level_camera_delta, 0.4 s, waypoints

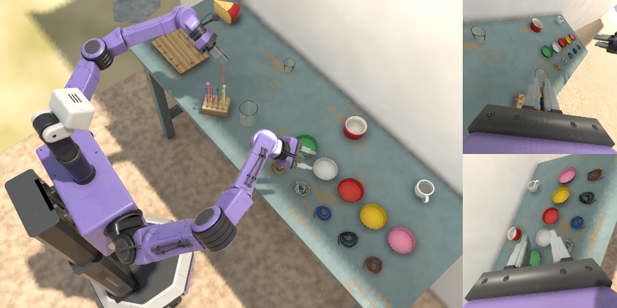R 241 1248 624, 76 65 6, -27 39 -88, 40. L -43 1242 1049, 69 60 -42, -23 -37 -90, 10. Camera 1504, -1 89 46, 100 1 0

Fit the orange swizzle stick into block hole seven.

R500500500 L471541491491515494490
